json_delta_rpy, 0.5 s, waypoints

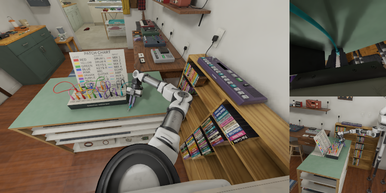R 693 37 776, -59 32 -74, -48 -88 0, 12. Base. Camera 248 -10 1357, 66 -8 -75, -12 -99 0

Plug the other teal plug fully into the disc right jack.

{"arm": {"position": {"x": 16.5, "y": 9.2, "z": 179.9}, "rotation": {"roll": -15.2, "pitch": -25.1, "yaw": 12.9}, "grip": 0.01}, "base": {"forward": -0.1, "left": 0.0, "turn_left": 0.0}}
